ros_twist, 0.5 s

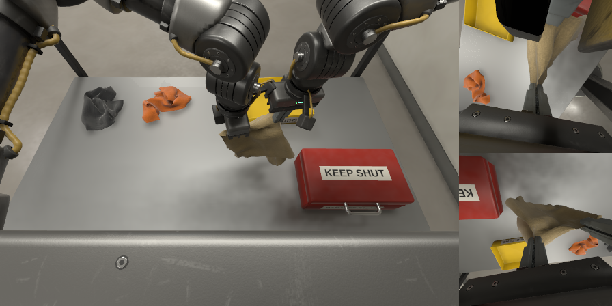R 458 -126 304, 17 13 -98, -23 97 9, 2. L 436 -12 282, 20 -3 -98, -96 -20 -19, 2. Base. Head 0 61. Camera 116 0 731, 48 0 -87, 0 -100 0

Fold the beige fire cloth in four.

right_twist: {linear: {x: 0.019, y: -0.021, z: 0.010}, angular: {x: 0.01, y: -0.02, z: 0.19}}
right_gripper: {position: 0.000}
left_twist: {linear: {x: -0.008, y: -0.028, z: 0.009}, angular: {x: 0.01, y: -0.03, z: 0.20}}
left_gripper: {position: 0.000}
cmd_vel: {linear: {x: 0.000, y: 0.000}, angular: {z: 0.000}}
head: {pan: 0.00, tilt: 0.00}
